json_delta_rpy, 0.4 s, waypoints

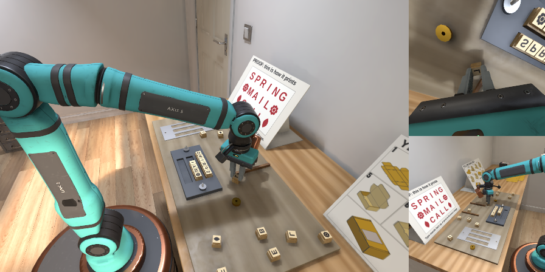R 570 24 863, 0 0 -100, -78 62 0, 19. Camera 424 -503 1419, 6 81 -58, 100 -9 -2

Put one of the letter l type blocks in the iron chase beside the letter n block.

{"arm": {"position": {"x": -1.9, "y": 0.7, "z": 26.3}, "rotation": {"roll": 0.0, "pitch": 0.1, "yaw": 0.5}, "grip": 0.12}}
